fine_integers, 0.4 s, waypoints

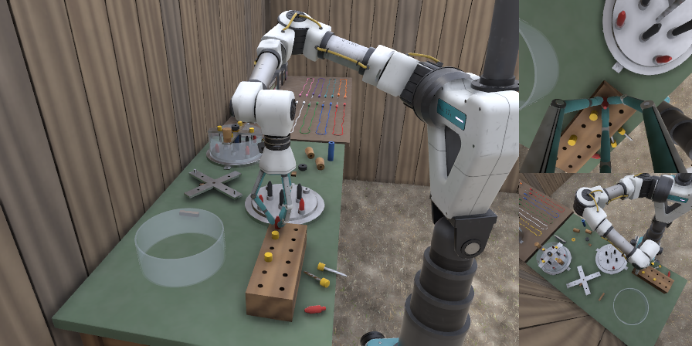R 430 -62 84, 0 1 -100, -99 10 1, 10, tips 0 -12 198, 9 5 199, -10 6 199. Base. Camera 489 738 625, -2 -89 -45, -100 3 -2
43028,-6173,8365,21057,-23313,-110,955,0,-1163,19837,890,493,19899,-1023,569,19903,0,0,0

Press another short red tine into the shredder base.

43134,-6273,9860,21060,-23315,-111,0,0,-8,19450,-798,-394,19207,679,-333,19202,2,5,0
